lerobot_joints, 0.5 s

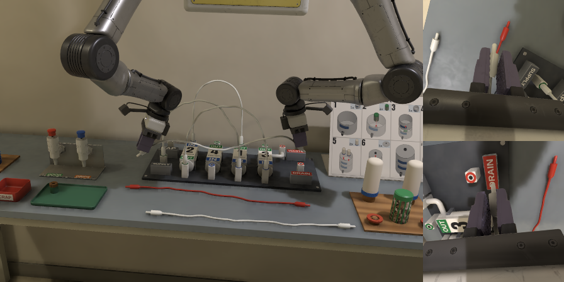R joints -12 35 -58 117 -1 -94 -31, 138 -193 153, 2 -27 -96, -100 -8 0, 12. L joints -51 18 -16 120 -19 -83 -43, 17 290 155, -12 38 -92, 95 31 0, 13. Torso joints 633. Base. Camera -1172 -33 678, 92 9 -38, 11 -99 2
{"right_j1.pos": -12.3, "right_j2.pos": 35.0, "right_j3.pos": -58.1, "right_j4.pos": 116.9, "right_j5.pos": -1.3, "right_j6.pos": -93.9, "right_j7.pos": -31.3, "right_grip.pos": 13, "left_j1.pos": -51.2, "left_j2.pos": 18.0, "left_j3.pos": -15.6, "left_j4.pos": 119.7, "left_j5.pos": -18.9, "left_j6.pos": -83.0, "left_j7.pos": -43.2, "left_grip.pos": 14, "t1.pos": 632.9, "forward.pos": 0.0, "left.pos": 0.0, "turn_left.pos": 0.0}

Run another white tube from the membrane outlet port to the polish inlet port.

{"right_j1.pos": -5.1, "right_j2.pos": 36.9, "right_j3.pos": -48.0, "right_j4.pos": 119.6, "right_j5.pos": 21.8, "right_j6.pos": -84.5, "right_j7.pos": -37.9, "right_grip.pos": 0, "left_j1.pos": -60.1, "left_j2.pos": 14.4, "left_j3.pos": -13.5, "left_j4.pos": 126.6, "left_j5.pos": -9.6, "left_j6.pos": -71.7, "left_j7.pos": -35.4, "left_grip.pos": 0, "t1.pos": 632.8, "forward.pos": 0.1, "left.pos": -0.1, "turn_left.pos": 0.0}
